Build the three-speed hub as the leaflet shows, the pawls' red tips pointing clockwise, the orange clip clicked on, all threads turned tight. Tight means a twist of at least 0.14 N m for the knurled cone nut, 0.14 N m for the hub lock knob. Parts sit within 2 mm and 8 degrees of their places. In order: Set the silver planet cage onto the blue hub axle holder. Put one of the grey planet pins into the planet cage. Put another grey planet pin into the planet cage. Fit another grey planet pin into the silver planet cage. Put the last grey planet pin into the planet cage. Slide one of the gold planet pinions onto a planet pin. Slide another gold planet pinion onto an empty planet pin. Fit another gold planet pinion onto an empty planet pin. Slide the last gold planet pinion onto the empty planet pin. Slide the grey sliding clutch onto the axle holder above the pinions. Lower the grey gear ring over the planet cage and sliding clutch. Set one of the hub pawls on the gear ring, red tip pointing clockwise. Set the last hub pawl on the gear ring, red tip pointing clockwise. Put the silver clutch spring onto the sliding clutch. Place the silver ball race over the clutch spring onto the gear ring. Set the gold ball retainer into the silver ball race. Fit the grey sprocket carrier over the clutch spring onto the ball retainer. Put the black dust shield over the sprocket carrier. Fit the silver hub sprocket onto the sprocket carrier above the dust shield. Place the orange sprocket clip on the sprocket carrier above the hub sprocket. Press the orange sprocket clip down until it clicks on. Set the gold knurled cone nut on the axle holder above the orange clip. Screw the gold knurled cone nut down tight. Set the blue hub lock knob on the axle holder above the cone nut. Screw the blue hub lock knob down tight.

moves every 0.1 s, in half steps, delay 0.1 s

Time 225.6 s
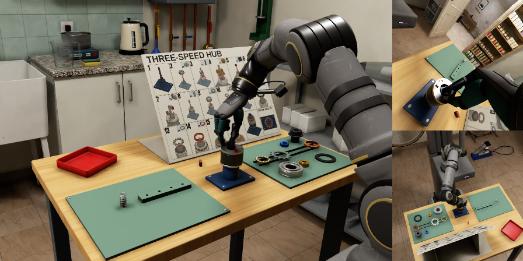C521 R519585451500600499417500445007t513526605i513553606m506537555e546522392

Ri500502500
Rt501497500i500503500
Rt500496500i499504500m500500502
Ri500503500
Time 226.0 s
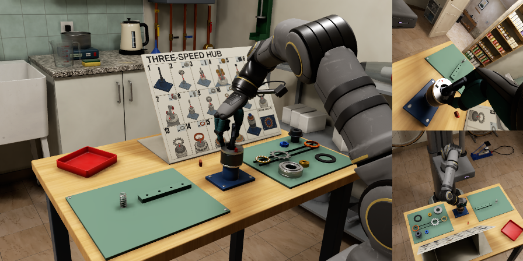C521 R519585451500600499417500445010t512523605i513555606m506537555e546522392

hold
Rm500500502
Rm500500505
hold
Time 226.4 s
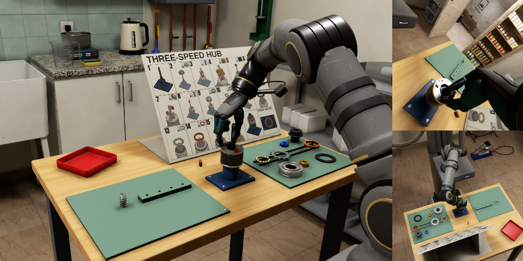C521 R519585451500600499417500445015t512520605i513558606m506537558e546522392

R500496503m500499503
R498486506500502500500m499500501
R498484506
R497488503m500500501
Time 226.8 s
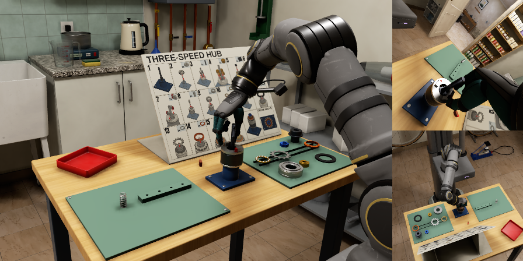C521 R519583451500600499416500445015t512520605i513558606m505536562e546522392

hold
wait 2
Ri500501500
Rt500493501i501509501m499501509
Rt500482501i503520501m498509527
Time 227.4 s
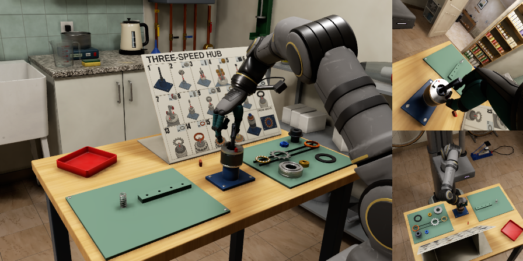C521 R518583451500600499416500445015t512520605i513558606m506536563e546522392

Rt500474499i506526499m498531539
Rt501476497i505522497m500549532
Ri504512497m501539516
Rm502525502
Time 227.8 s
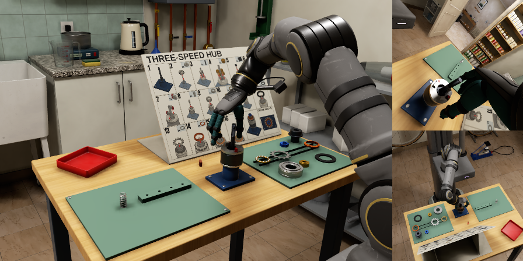C521 R518583451500600499416500445064t512497605i518584606m503563603e546522392

Rm501511500
Rt500499500m501507500
hold
hold
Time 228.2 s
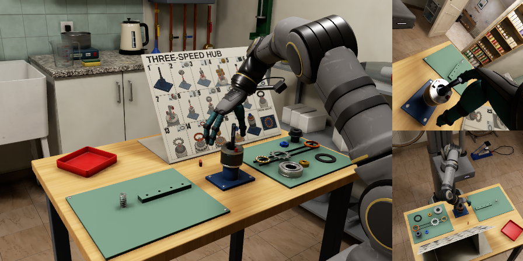C521 R518583451500600499416500445081t513490603i520589604m505589606e546522392

hold
R485494514500510500500t500510501i500491501m500495499
R466488524502520501500t500515501i500486501m500490499
R445488518502528501500t500515501i500485501m500489500
R431494501503534503500t500513500i500487500m500487500
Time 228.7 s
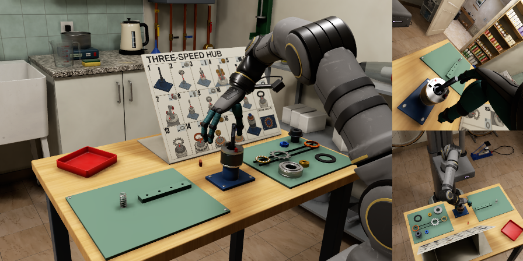C521 R515581454500600500413500452067t513500604i520578605m505583605e546523393

R423500479503540503500t500513500i500487500m500487500
R423506461504544501500t500513500i500488500m500488500e478458434
R428510449504546501500t500511500i500489500m500488500
R434514441504548501500t500503500i500495500m500488500
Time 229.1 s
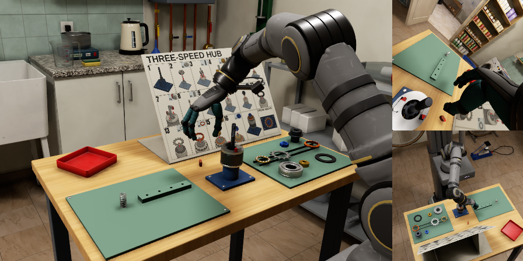C521 R503582451500600501404500471041t513514604i520564605m505569605e543519386

R439514440504548501500t500502500i500497500m500495500
R440514438503546500500t500503500m500496500
R439514440503546500500i500498500m500500499
R439514440503546500500t500501500i500499500m500498500
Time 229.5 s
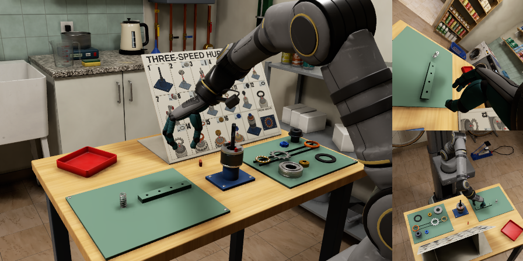C521 R490585439500600504400500503027t513519605i520558605m505559605e543510370

R439516440504546501500t500502500i500499500
R439516440504546501500t500506499i500497500m500497500
R436518440504546498500t500501500i501500500m500499500
R434518438504548498500i500501500e473502443
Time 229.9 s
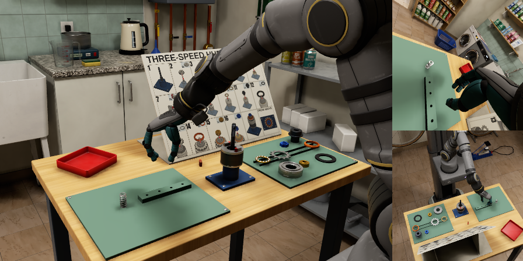C521 R481587430501600505404500528023t513522604i520557605m505558605e544507363

R433522437503546497500e457512434
R434522436503546500500i500501500e444522423
R443524446503538500500
R455524457503530500500t500499500
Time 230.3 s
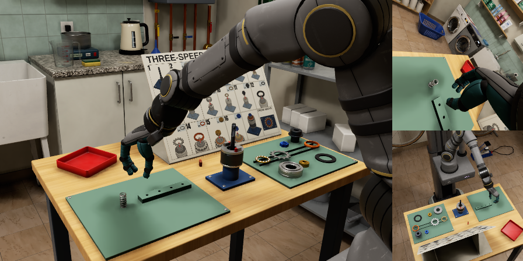C521 R469591419505600506415501553023t513522604i520558605m505557605e538509353

R475518476502518501500
R488510490
hold
R502500501500500500500
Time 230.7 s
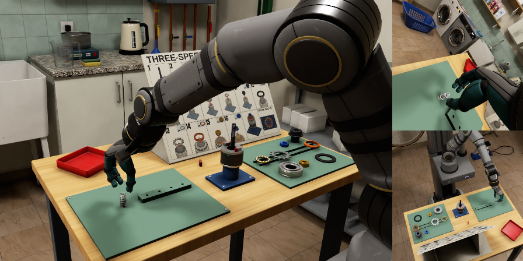C521 R463595413505600507424500565024t513521604i520558605m505557605e531513344

hold
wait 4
R503498503
hold
hold
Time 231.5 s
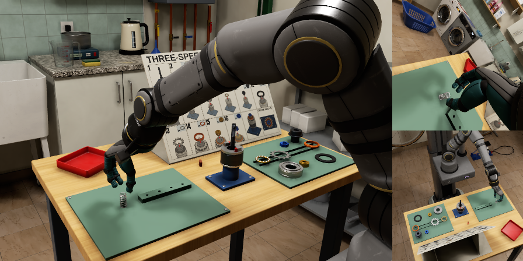C521 R464594413506600507424500565024t513521604i520558605m505557605e531513344

hold
hold
R500510500
R498522499
R498530499
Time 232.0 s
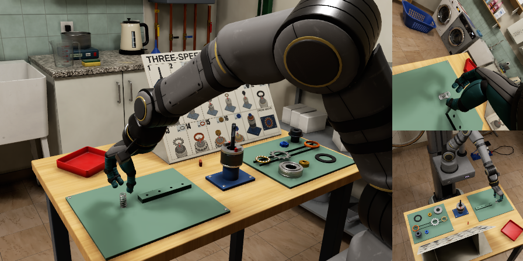C521 R464595413505600507424500565024t513521604i520558605m505557605e531513344

R499528502
R502520501
hold
hold
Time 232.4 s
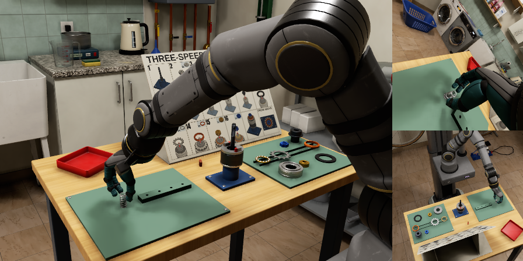C521 R463600413506600507424500565024t513521604i520558605m505557605e530514346

hold
Rt500503500i500497500m500498500
Rt500505500i500495500m500496500
Rt500505500i500495500m500496500
Rt500504500i500495500m500495500
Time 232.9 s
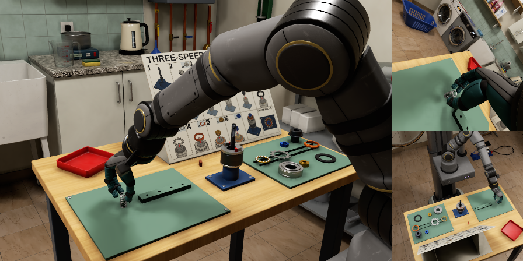C521 R463600413506600507424500565018t513524605i520554605m505555605e530514346

Rt500504500i500495500m500496500
Rt500504500i500495500m500495500
Rt500504500i500496500m500495500
Rt500501500i500499500m500500499
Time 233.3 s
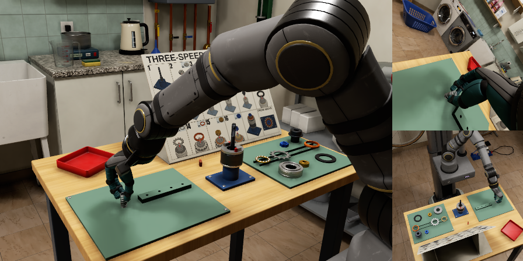C521 R463600413505600507424500565009t513528605i520549606m505550605e530514346

Rt500505498i499498499m500499499
Rt500507498i499497499
Rt500508498i499496499m500496499
Rt500505499
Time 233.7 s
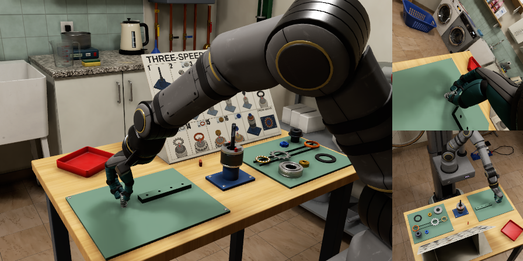C521 R463600413506600507424500565007t513530604i520549606m506550605e530514346

Rt500504499m500497499
hold
Ri500497499
hold
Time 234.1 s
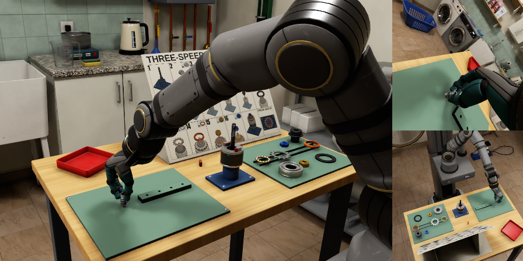C521 R463600413505600507424500565007t513529605i520548606m506549605e530514346

R502494501
R502476501
R503452503
R513430509t501505498
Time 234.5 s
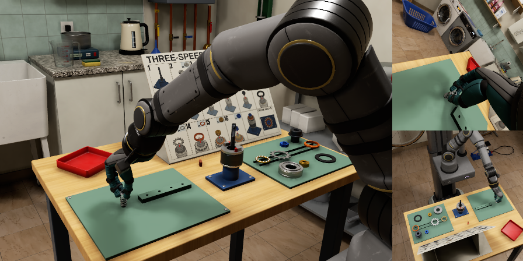C521 R463598413505600507424500565007t513529605i521548605m506549605e530514345

R527418518
R552416531t501506498
R574420545i499497499
R595432555m499497499e571464521
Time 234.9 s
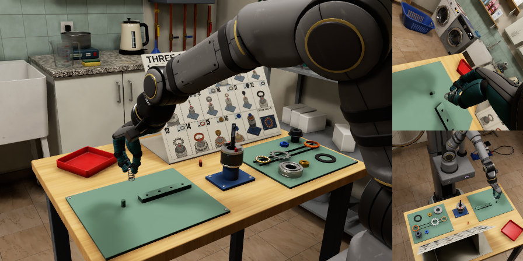C521 R469584416505600507424499565006t513529604i521548605m506549605e537509344

R604442563
R609450564
R609452564
R607456563e585484536
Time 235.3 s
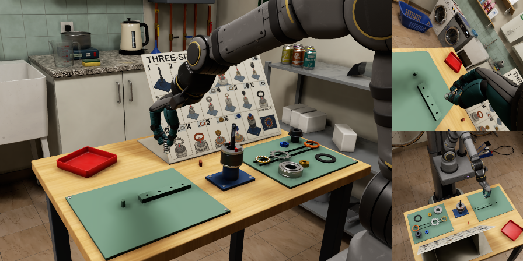C521 R489572428505600507424499564006t513529604i520548605m505549605e554502351

R604460560
R604462560
R605460561
R601464560
